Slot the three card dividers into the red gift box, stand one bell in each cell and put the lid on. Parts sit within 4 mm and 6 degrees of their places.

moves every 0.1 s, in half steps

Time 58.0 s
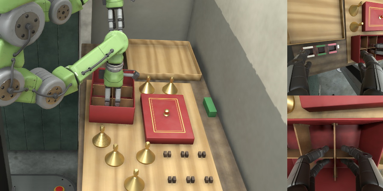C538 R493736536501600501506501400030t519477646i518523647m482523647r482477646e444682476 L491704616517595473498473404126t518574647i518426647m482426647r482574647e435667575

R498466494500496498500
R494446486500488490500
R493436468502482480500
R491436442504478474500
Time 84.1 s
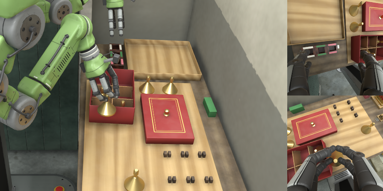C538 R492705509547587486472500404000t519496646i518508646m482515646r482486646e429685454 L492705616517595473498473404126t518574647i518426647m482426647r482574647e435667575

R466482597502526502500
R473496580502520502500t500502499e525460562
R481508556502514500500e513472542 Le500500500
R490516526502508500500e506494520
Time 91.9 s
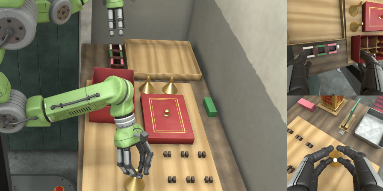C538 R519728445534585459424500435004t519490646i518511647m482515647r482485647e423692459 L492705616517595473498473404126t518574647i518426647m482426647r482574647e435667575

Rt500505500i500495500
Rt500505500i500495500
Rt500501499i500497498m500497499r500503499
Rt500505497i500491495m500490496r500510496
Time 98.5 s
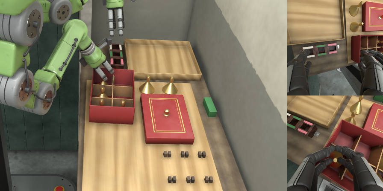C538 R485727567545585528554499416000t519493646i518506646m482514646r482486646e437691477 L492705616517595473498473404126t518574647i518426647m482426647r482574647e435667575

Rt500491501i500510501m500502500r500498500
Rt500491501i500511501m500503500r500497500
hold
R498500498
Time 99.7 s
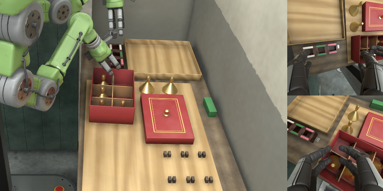C538 R491719568545584529555500416019t519483646i518518647m482517646r482482646e438689479 L492705616517595473498473404126t518574647i518426647m482426647r482574647e435667575

R590480510502496496500
R600486512504496496500
R604492512504496496500
R604496510504496496500
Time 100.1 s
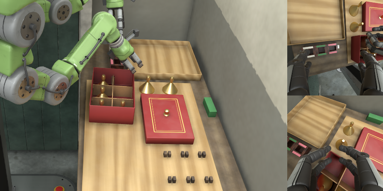C538 R513717571546583532557500418019t519483646i518518647m482517646r482482646e446687485 L492705616517595473498473404126t518574647i518426647m482426647r482574647e435667575

R604498510504496496500
R602498512504496496500
R602500512502496494500
R604500510504496494500
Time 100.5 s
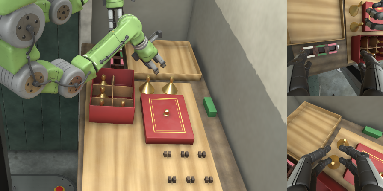C538 R532717573547581534559500419019t519483646i518518647m482517646r482482646e457683492 L492705616517595473498473404126t518574647i518426647m482426647r482574647e435667575

R596500510504496496500
R584500509504496496500
R562500507502496496500
R538500503
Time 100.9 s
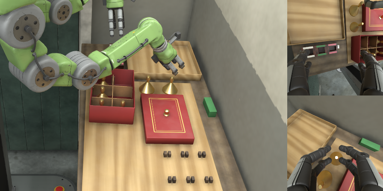C538 R552717576548579537562500421019t519483646i518518647m482517646r482482646e467679497 L492705616517595473498473404126t518574647i518426647m482426647r482574647e435667575

R518498500
R506496498502500498500
R498498498
hold
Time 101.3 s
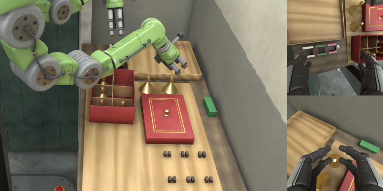C538 R553717576548579538562500421019t519483646i518518647m482517646r482482646e469678497 L492705616517595473498473404126t518574647i518426647m482426647r482574647e435667575

hold
hold
hold
R496500500
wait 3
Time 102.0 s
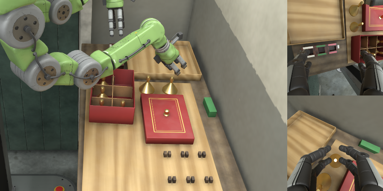C538 R553718576548579538562500421019t519483646i518518647m482517646r482482646e469678497 L492705616517595473498473404126t518574647i518426647m482426647r482574647e435667575

R498520498t500497500i500503500m500503500r500497500
R496542498
R494548498
R496540500
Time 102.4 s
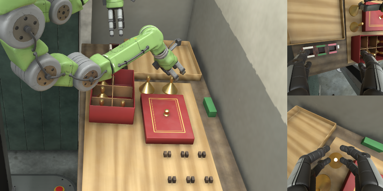C538 R553725576548579538562500421024t519480646i518520647m482520646r482480646e468680497 L492705616517595473498473404126t518574647i518426647m482426647r482574647e435667575

R498522498
R498506498
hold
hold
R500498496t500505500i500495500m500495500r500504500
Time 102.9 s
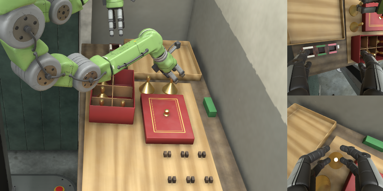C538 R552728576548579538562500421025t519480646i518521647m482520646r482480646e468680497 L492705616517595473498473404126t518574647i518426647m482426647r482574647e435667575

R502498496
Rt500505500i500495500r500504500
Rt500505500i500495500m500495500r500505500
Rt500505500i500495500m500495500
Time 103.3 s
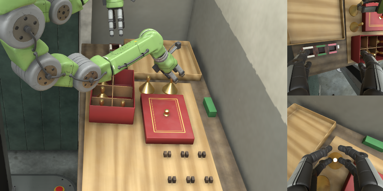C538 R553728576548579538562500421012t519487647i518515647m482515647r482484646e468680497 L492705616517595473498473404126t518574647i518426647m482426647r482574647e435667575

Rt500505500i500495500r500504500
Rt500505500i500494500m500501500r500499500
Rt500505500i500494500m500501500r500500499
Rt500505500i500494500
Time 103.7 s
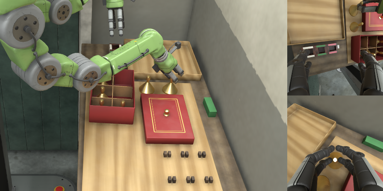C538 R553728576548579538562500421000t519493647i518508647m482515647r482484647e468680497 L492705616517595473498473404126t518574647i518426647m482426647r482574647e435667575

Rt500501500i500498499m500497499r500502499
Rt500503498i500493497m500491497r500508498
Rt500508495i500486492m500483493r500516494
R498494498t500514492i500479488m500476489r500523490
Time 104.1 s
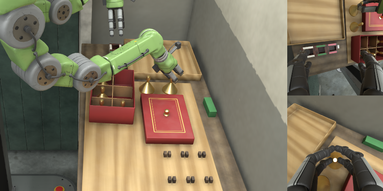C538 R553728576548579538562500421000t519494646i518506646m482513646r482486646e468680497 L492705616517595473498473404126t518574647i518426647m482426647r482574647e435667575

R498490498t500507496i500488494m500486494r500514495
R498484498t500500499i500499499m500496498r500504499
R498476498t500499500
R490454496500498500500m500495498
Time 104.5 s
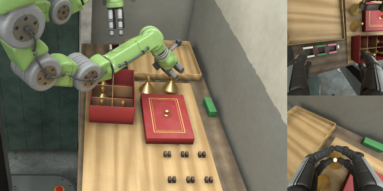C538 R553724576548579538562500421000t519493645i518506645m482514647r482486646e468680497 L492705616517595473498473404126t518574647i518426647m482426647r482574647e435667575

R478432494500496500500
R454422491500494500500
R430426489500492500500
R412438485500490500500
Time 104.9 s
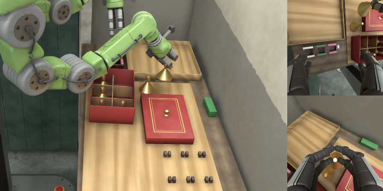C538 R542709574547578541566500425000t519493646i518506645m482514647r482486646e463680494 L492705616517595473498473404126t518574647i518426647m482426647r482574647e435667575

R402450482500490500500t500502499
R396466482500492500500i500497499
R392480482498492502500
R392494482498490502500
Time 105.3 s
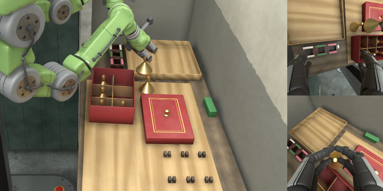C538 R520703571544578544570500429000t519493645i518506645m482514647r482486646e452683487 L492705616517595473498473404126t518574647i518426647m482426647r482574647e435667575

R398502482500490500500t500502500
R414508485500492500500
R436510489
R464514493
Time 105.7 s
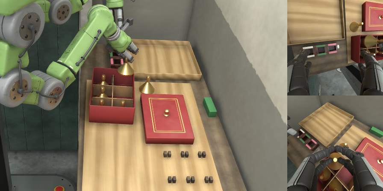C538 R504704568542578546573500432000t519493646i518506646m482514647r482486646e443687479 L492705616517595473498473404126t518574647i518426647m482426647r482574647e435667575

R486516496
R498510498
hold
hold
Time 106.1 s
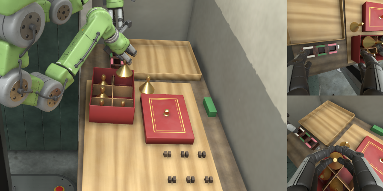C538 R504706568542579545573500432000t519493646i518506646m482514647r482486646e442688478 L492705616517595473498473404126t518574647i518426647m482426647r482574647e435667575

hold
hold
hold
R498510498500498500500
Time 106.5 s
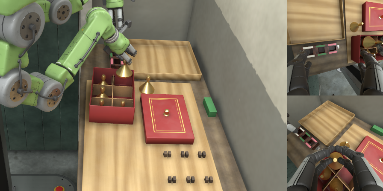C538 R504706568542578545574500432000t519493646i518506646m482514647r482486646e442688478 L492705616517595473498473404126t518574647i518426647m482426647r482574647e435667575

R498522496
R496540494
R496552496
R498558498
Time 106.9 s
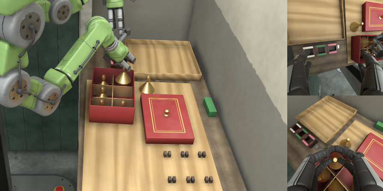C538 R504716568542579546574500433000t519493646i518506646m482514647r482486646e441690476 L492705616517595473498473404126t518574647i518426647m482426647r482574647e435667575

R498556498500500500500
R498548498
R498538498
R498524496
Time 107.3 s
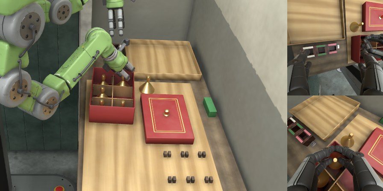C538 R504725568541579545574500433000t519493646i518506646m482514647r482486646e440692474 L492705616517595473498473404126t518574647i518426647m482426647r482574647e435667575

R498512496
R498504498
hold
hold
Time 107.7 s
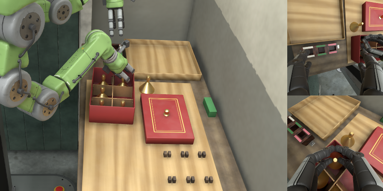C538 R504727568542579545574500433000t519493646i518506646m482514647r482486646e440693474 L492705616517595473498473404126t518574647i518426647m482426647r482574647e435667575

hold
Rt500501499i500498499m500495498
Rt500496500i500503500m500499499r500501499
Rt500491501i500509501m500502500r500498500
Rt500490501i500511501m500503500r500497500
Rm500503500r500497500
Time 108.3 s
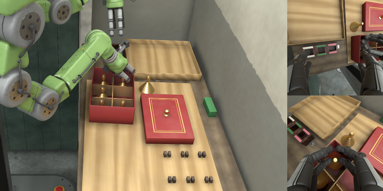C538 R504727568542579545574500433007t519487646i518511646m482515647r482485646e440693474 L492705616517595473498473404126t518574647i518426647m482426647r482574647e435667575

R498500498
Rm500501500r500499500
hold
R498492498
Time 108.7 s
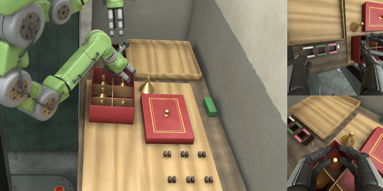C538 R504727568542579545574500433018t519483647i518518647m482518647r482482646e440693474 L492705616517595473498473404126t518574647i518426647m482426647r482574647e435667575

R498480498
R506466500500504502500
R520454502498512504500
R544450509496520504500
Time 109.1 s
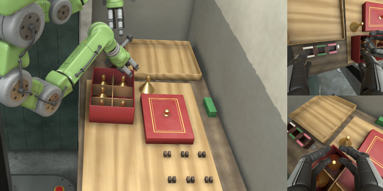C538 R507719569543580542570500429019t519483647i518518647m482518647r482482646e442691477 L492705616517595473498473404126t518574647i518426647m482426647r482574647e435667575

R572458515494526506500
R588476517492528508500
R588496517494528508500
R572508513496524506500
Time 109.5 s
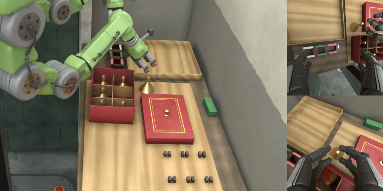C538 R525716572545584530555500416019t519483647i518518647m482518647r482482646e453684491 L492705616517595473498473404126t518574647i518426647m482426647r482574647e435667575

R546510507498516502500
R522508500498508500500
R506502498
hold
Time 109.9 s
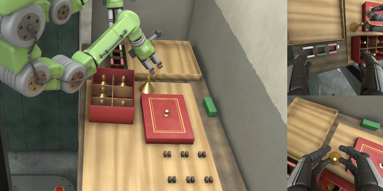C538 R530718573546585526550500414019t519483647i518518647m482518647r482482646e457682495 L492705616517595473498473404126t518574647i518426647m482426647r482574647e435667574

L498498498
hold
R498512500t500497500i500503500m500503500r500497500
R500534500502500500500
R500548500
